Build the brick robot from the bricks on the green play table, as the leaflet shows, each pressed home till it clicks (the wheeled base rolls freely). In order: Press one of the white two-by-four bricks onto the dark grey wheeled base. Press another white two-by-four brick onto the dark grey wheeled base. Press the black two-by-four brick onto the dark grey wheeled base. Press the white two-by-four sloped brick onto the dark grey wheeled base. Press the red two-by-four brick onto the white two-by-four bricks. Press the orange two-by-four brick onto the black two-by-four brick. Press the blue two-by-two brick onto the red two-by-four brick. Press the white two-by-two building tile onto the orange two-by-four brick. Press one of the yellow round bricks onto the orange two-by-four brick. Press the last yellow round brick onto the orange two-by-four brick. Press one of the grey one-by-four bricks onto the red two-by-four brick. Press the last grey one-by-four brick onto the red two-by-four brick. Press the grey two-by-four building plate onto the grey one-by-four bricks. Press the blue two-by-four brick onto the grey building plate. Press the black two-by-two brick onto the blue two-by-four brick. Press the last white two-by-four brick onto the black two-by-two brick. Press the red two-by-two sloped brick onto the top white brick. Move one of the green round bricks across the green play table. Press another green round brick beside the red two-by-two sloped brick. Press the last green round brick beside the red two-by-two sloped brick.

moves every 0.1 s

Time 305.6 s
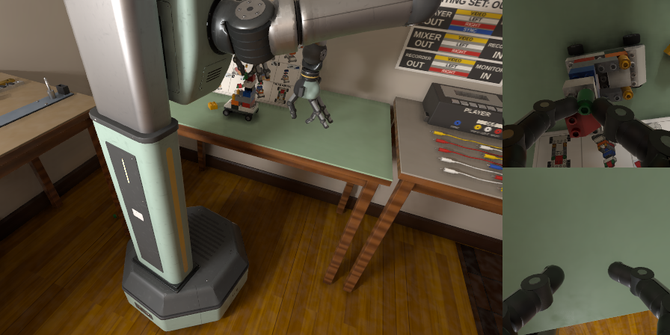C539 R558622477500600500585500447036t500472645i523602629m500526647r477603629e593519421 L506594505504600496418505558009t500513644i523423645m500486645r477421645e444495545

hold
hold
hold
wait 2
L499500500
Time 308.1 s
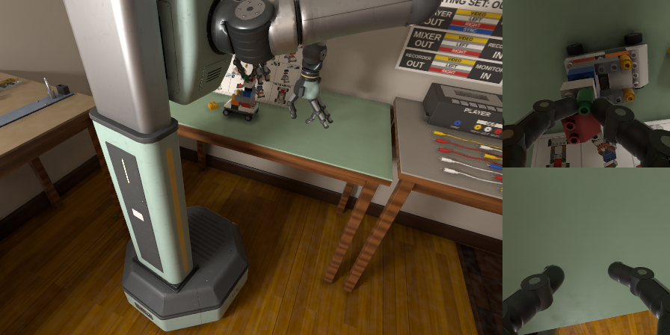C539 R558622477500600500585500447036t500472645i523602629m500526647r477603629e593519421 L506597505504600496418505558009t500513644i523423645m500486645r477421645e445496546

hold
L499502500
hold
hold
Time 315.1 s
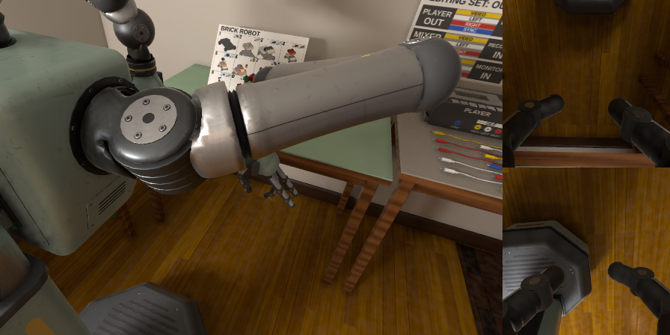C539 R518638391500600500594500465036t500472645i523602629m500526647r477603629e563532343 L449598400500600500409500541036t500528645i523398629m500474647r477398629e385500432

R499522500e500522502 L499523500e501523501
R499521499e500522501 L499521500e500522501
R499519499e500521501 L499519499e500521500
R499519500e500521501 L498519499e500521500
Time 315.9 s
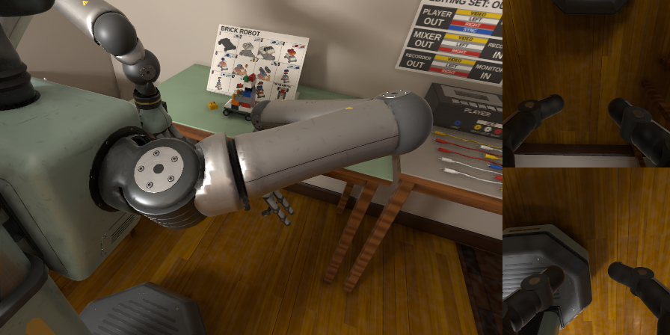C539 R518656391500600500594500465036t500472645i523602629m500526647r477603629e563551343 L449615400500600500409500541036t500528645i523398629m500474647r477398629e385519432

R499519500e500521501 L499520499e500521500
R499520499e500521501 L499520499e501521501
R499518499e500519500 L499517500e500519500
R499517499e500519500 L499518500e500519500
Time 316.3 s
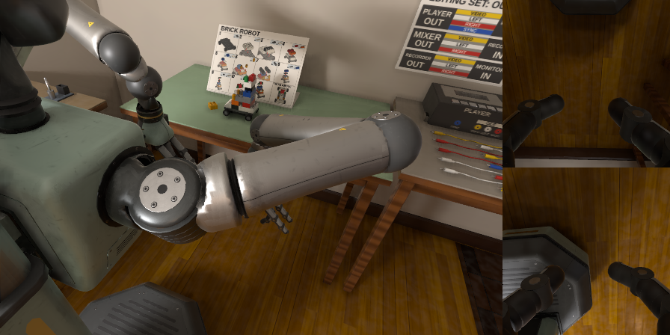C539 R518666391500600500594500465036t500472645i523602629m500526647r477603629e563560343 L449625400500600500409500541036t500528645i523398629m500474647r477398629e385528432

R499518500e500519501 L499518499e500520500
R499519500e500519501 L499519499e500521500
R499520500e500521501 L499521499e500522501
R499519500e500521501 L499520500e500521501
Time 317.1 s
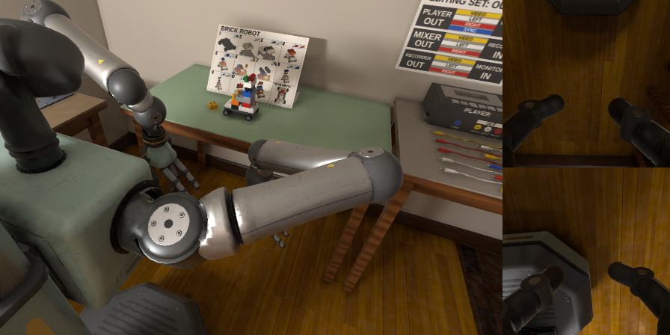C539 R518683391500600500594500465036t500472645i523602629m500526647r477603629e563578343 L449643400500600500409500541036t500528645i523398629m500474647r477398629e385545432

R499521500e500522501 L499521499e501522501
R499520499e500521501 L499520499e500521501
R499518499e500519500 L499519500e500520500
R499519499e500520501 L499519500e500520500
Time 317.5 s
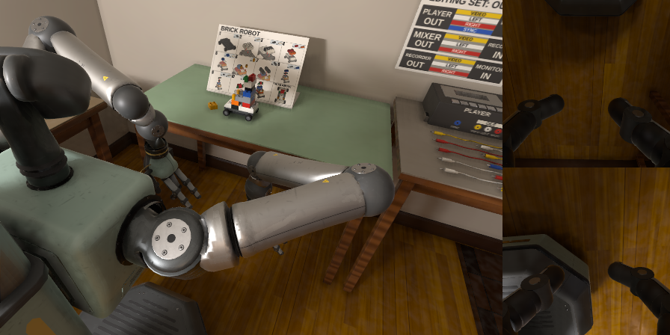C539 R518692391500600500594500465036t500472645i523602629m500526647r477603629e563587343 L449652400500600500409500541036t500528645i523398629m500474647r477398629e385554432

R499518500e500520501 L499518500e500520500
R500518500e500519501 L499519499e500520500
R500518500e500519501 L499519499e500520500
R499519500e500520501 L499519499e500521500
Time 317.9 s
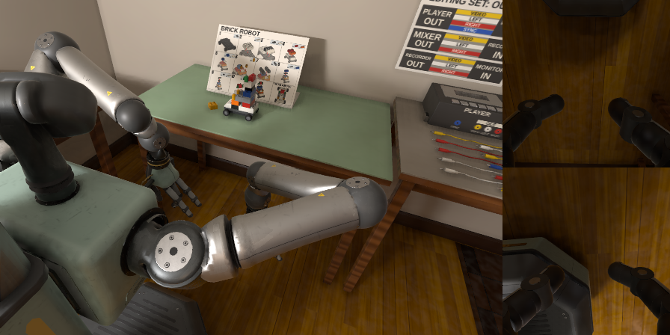C539 R518701391500600500594500465036t500472645i523602629m500526647r477603629e563595343 L449661400500600500409500541036t500528645i523398629m500474647r477398629e385563432

R499521500e500522501 L499521500e500522501
R499520499e500521500 L499520500e500522501
R499519499e500521500 L499520500e500521501
R499518500e500520500 L499518499e500520500
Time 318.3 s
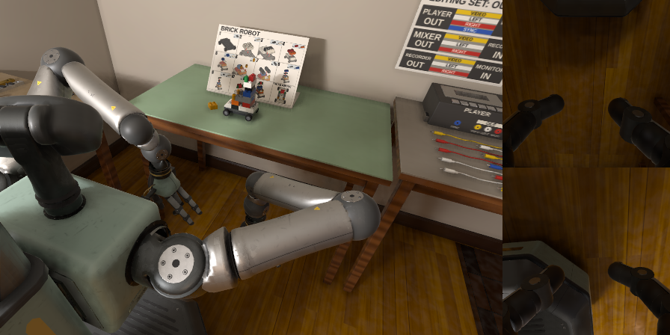C539 R518709391500600500594500465036t500472645i523602629m500526647r477603629e563604343 L449669400500600500409500541036t500528645i523398629m500474647r477398629e385572432

R500519500e500520501 L499519499e500520500
R500519500e500520501 L500520500e501521500
R499518499e500520500 L500519500e500520500
R499516499e500519499 L499516499e499519499
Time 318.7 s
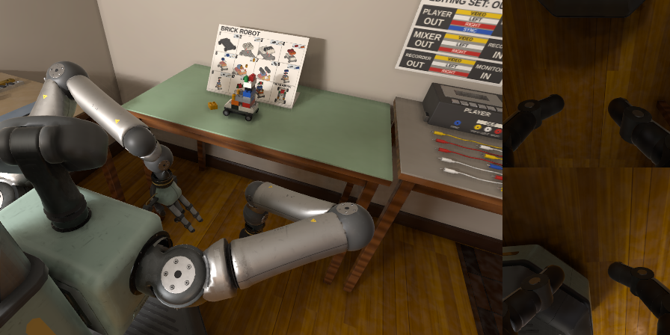C539 R518719391500600500594500465036t500472645i523602629m500526647r477603629e563613343 L449678400500600500409500541036t500528645i523398629m500474647r477398629e385581432

R499513500e500516499 L499512499e497517499
R499509500e500511500 L499509500e498512499
R500506500e500507501 L499507500e500508500
R500503500e500504501
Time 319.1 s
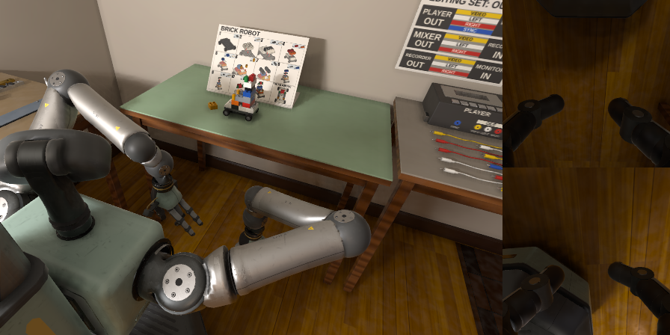C539 R518722391500600500594500465036t500472645i523602629m500526647r477603629e563618343 L449682400500600500409500541036t500528645i523398629m500474647r477398629e385586431

hold
hold
hold
R499501499 L499502500
R499505499e500506501 L499506500e501506501
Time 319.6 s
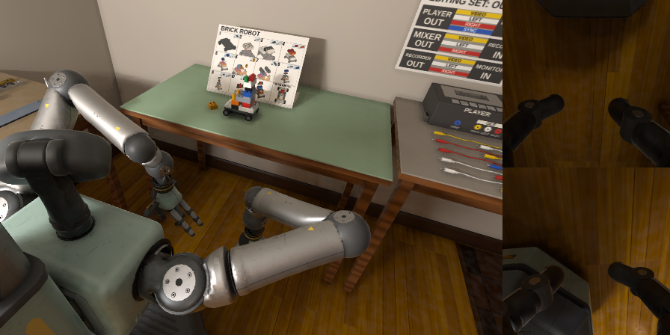C539 R518723391500600500594500465036t500472645i523602629m500526647r477603629e563619343 L449683400500600500409500541036t500528645i523398629m500474647r477398629e385586432

R499511500e500512501 L499511499e500512500
R500516500e500517500 L499516499e500518500
R500520500e500520500 L499520500e501521501
R499524500e500523502 L500524500e502523502
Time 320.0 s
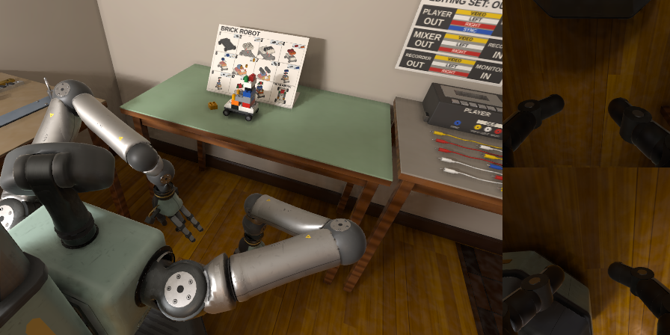C539 R518731391500600500594500465036t500472645i523602629m500526647r477603629e563626343 L449691400500600500409500541036t500528645i523398629m500474647r477398629e385593432

R499524500e500523502 L500524500e502523502
R500520500e500521501 L499521499e501522501
R500518500e500519500 L499519499e500520500
R499519499e500521500 L499520500e500521500
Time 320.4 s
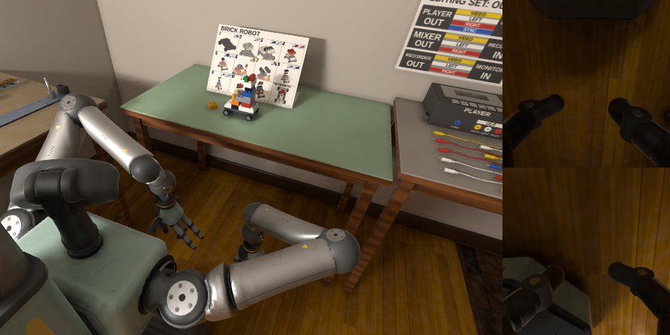C539 R518741391500600500594500465036t500472645i523602629m500526647r477603629e563635344 L449701400500600500409500541036t500528645i523398629m500474647r477398629e385603432

R499520499e500521501 L500521500e500522500
R500520500e500521501 L500520500e500522500
R500521500e500522501 L499521500e500522500
R500521500e500522501 L499521499e500522501
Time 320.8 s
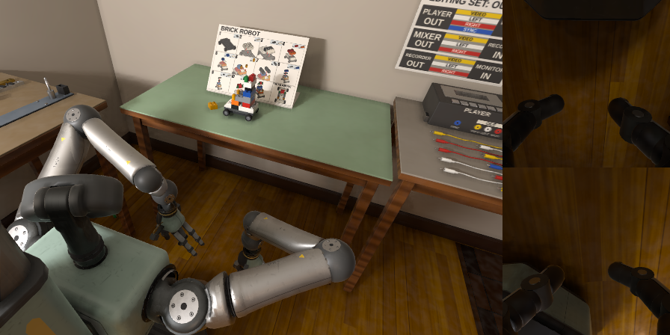C539 R518751391500600500594500465036t500472645i523602629m500526647r477603629e563645344 L449710400500600500409500541036t500528645i523398629m500474647r477398629e385612432

R499520500e500522501 L499520499e500522501
R499519500e500521500 L500520500e500521500
R500520499e500522500 L500521500e500522500
R500521500e500522500 L499521500e500522500
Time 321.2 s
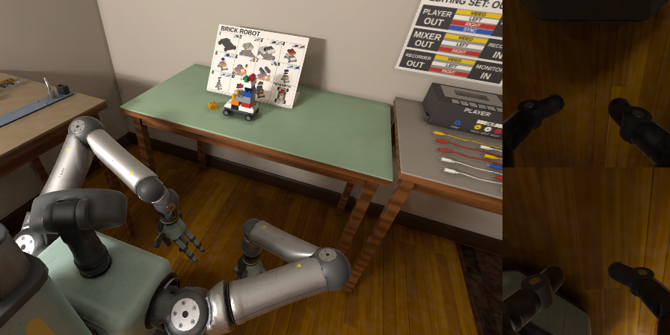C539 R518760391500600500594500465036t500472645i523602629m500526647r477603629e563654343 L449720400500600500409500541036t500528645i523398629m500474647r477398629e385622432

R499521500e500522501 L499521499e500522501
R499520500e500521501 L499520499e500521501
R500519500e500520500 L500519500e500521500
R500517500e500519499 L500517500e499520499
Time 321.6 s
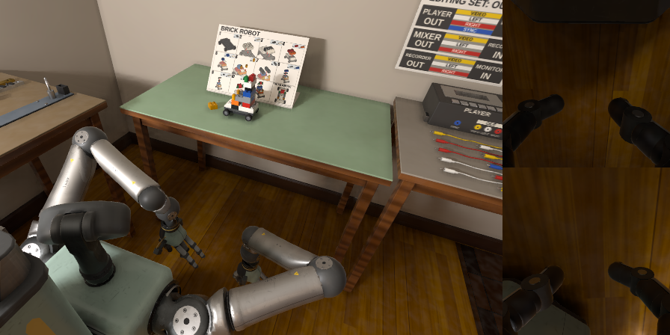C539 R518768391500600500594500465036t500472645i523602629m500526647r477603629e563663344 L449728400500600500409500541036t500528645i523398629m500474647r477398629e385631432

R500513499e500518498 L499514500e498518498
R500508499e500512499 L499508500e498511499
R499503500
hold
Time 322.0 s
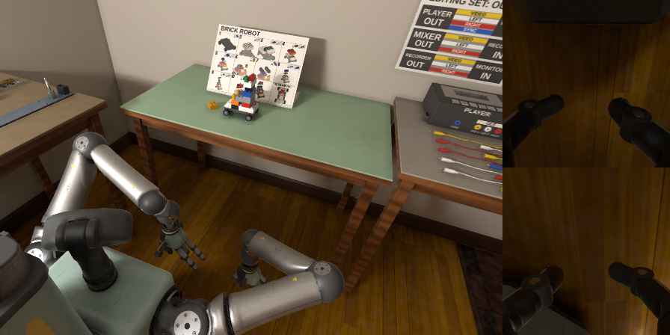C539 R518772391500600500594500465036t500472645i523602629m500526647r477603629e563668343 L449731400500600500409500541036t500528645i523398629m500474647r477398629e385636431

hold
hold
hold
L498520513500499500500
L496539526
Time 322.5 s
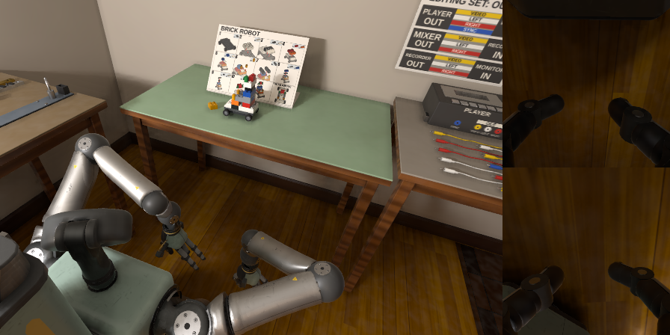C539 R518772391500600500594500465036t500472645i523602629m500526647r477603629e563668343 L449735402500600500408500540036t500528645i523398629m500474647r477398629e385638433

L494546531500498500500
L493544530e498526516
L492544529501498500500e498526514
L490542528e494527514
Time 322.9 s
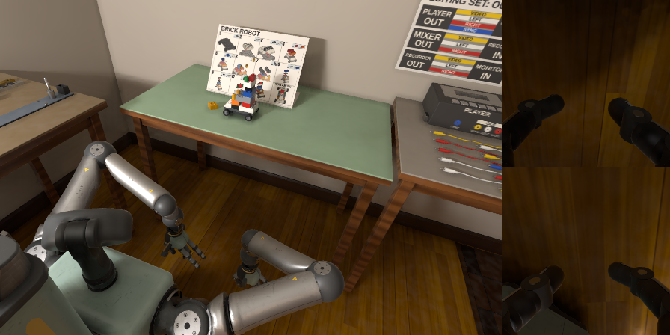C539 R518772391500600500594500465036t500472645i523602629m500526647r477603629e563668343 L446758417499600500407499538036t500528645i523398629m500474647r477398629e384650440

L487541527500499499500e490526513
L484539525500498499500
L480538523
L476536521501498500500
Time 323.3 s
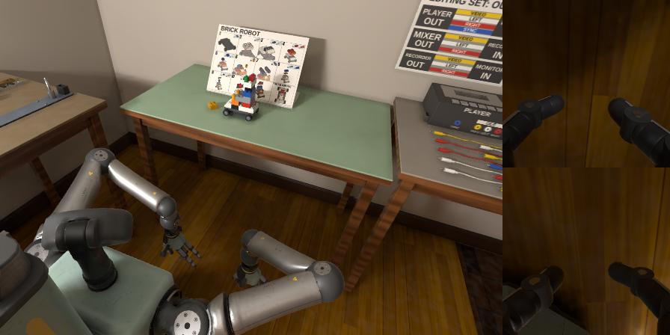C539 R518772391500600500594500465036t500472645i523602629m500526647r477603629e563668343 L438775428500600500407500536036t500528645i523398629m500474647r477398629e379662446

L472533519501498500500
L467532517501497499500
R500499500 L463530513501497499500
L460527510500497500500e458529503
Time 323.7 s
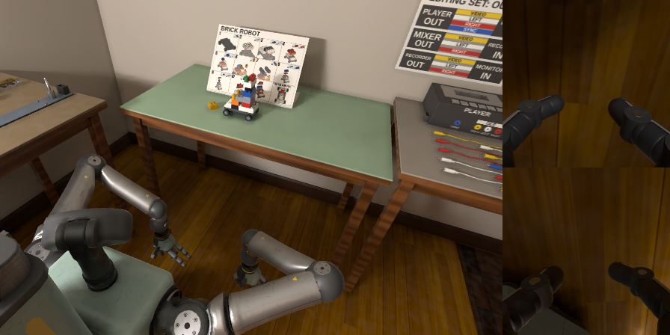C539 R518772391500600500594500465036t500472645i523602629m500526647r477603629e563668343 L423789435500600500405500532036t500528645i523398629m500474647r477398629e367671449

L456524509500497500500e450536499
L452522508500497500500e448528494
L451519505501497500500e445524488
L450517503501497500500e445524483
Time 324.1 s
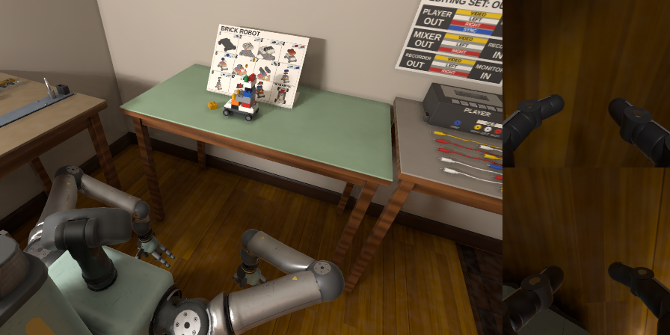C539 R518772391500600500594500465036t500472645i523602629m500526647r477603629e563668343 L405797438500600500404500528036t500528645i523398629m500474647r477398629e344684446

L450516501500497500500e445522477
L451512501500496500500e448515474
L450511500500496500500e452513469
L450509498500496500500e453511465
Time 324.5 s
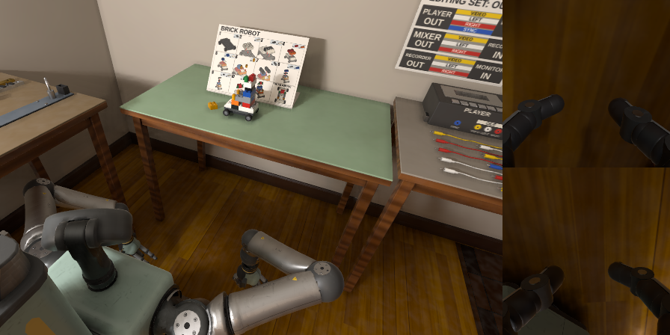C539 R518772391500600500594500465036t500472645i523602629m500526647r477603629e563668343 L380804438500600500402501522036t500528645i523398629m500474647r477398629e320692435

L450508498501496500500
L454507498501497501500
L472503499500498501500
L490501500500499500500
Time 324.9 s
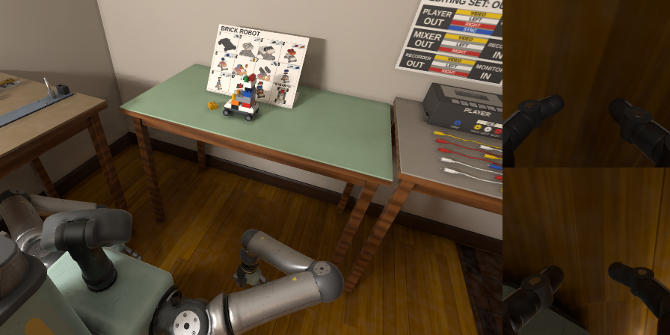C539 R518772391500600500594500465036t500472645i523602629m500526647r477603629e563668343 L364807438500600500402500518036t500528645i523398629m500474647r477398629e305694421

L499500500
hold
hold
hold
L501499501
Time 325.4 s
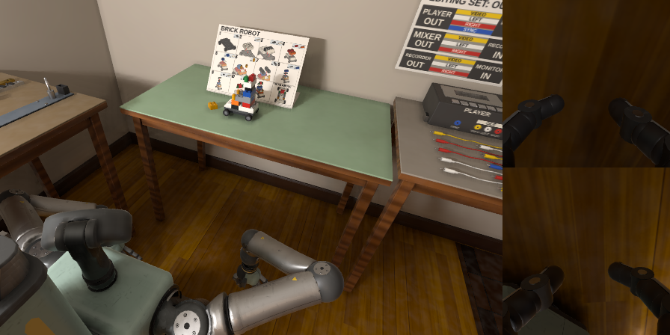C539 R518772391500600500594500465036t500472645i523602629m500526647r477603629e563668343 L364807438500600500402500518036t500528645i523398629m500474647r477398629e305694421

L502499501
hold
hold
hold
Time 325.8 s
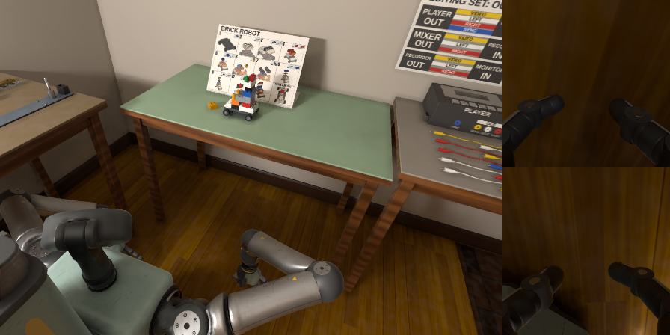C539 R518772391500600500594500465036t500472645i523602629m500526647r477603629e563668343 L365807438500600500402500518036t500528645i523398629m500474647r477398629e305694421

B500503500
B502513500
B505527501
B507541501
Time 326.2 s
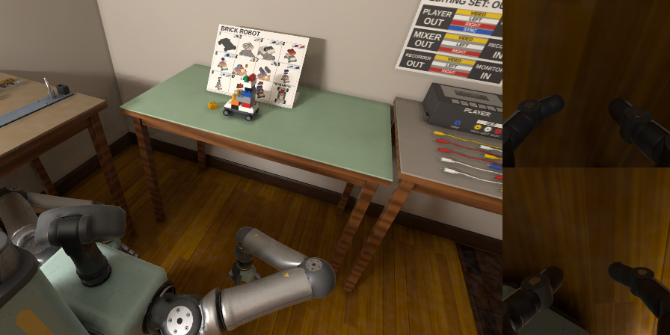C539 R511772395500600500594500465036t500472645i523602629m500526647r477603629e558669346 L358806442500600500402500518036t500528645i523398629m500474647r477398629e300694424

B508550502
B509556502
B509556502
B508552501
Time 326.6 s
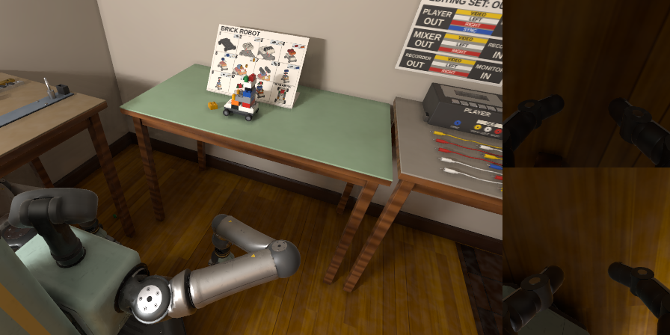C539 R489772408500600500594500466036t500472645i523602629m500526647r477603629e537668358 L336807453500600500401500517036t500528645i523398629m500474647r477398629e279694435

B507545501
L500499500 B505533501
B503518501
hold
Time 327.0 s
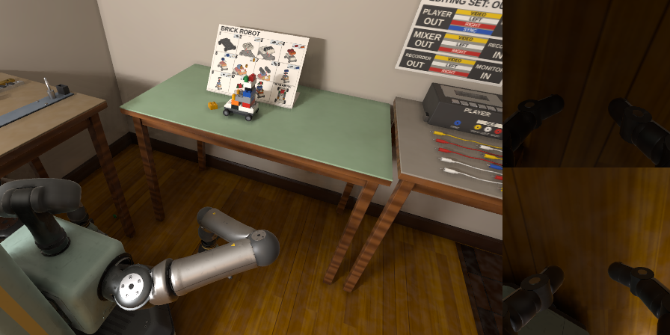C539 R478772414500600500594500466036t500472645i523602629m500526647r477603629e524668366 L324807459500600500401500517036t500528645i523398629m500474647r477398629e265694442

hold
hold
hold
hold
hold
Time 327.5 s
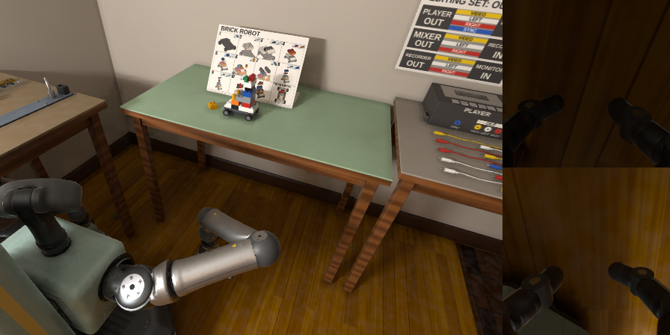C539 R478772414500600500594500466036t500472645i523602629m500526647r477603629e524668366 L325807459500600500401500517036t500528645i523398629m500474647r477398629e265694442

L483500515500494500500
L466500531500488500500
L462500537500486500500
L467500536500487500500
